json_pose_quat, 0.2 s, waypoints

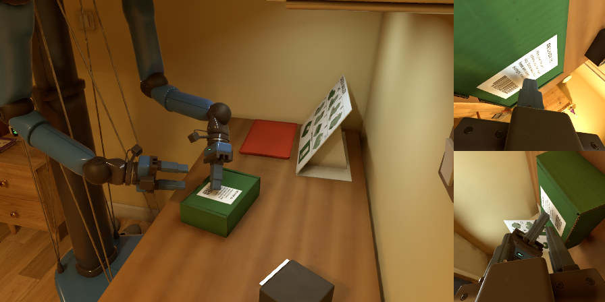R 421 -99 144, 81 56 -19, -24 1 -97, 50. L 491 -31 94, 25 -63 -74, 70 -41 59, 0. Base. Camera 900 -816 679, -38 80 -47, 90 43 0
{"right": {"position": [0.421, -0.099, 0.144], "rotation": [0.584, -0.655, 0.408, -0.253], "gripper": 0.050}, "left": {"position": [0.491, -0.031, 0.094], "rotation": [0.361, 0.840, 0.405, -0.026], "gripper": 0.000}, "base": [0.000, 0.000, 0.000]}

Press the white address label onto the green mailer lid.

{"left": {"position": [0.469, -0.030, 0.094]}}
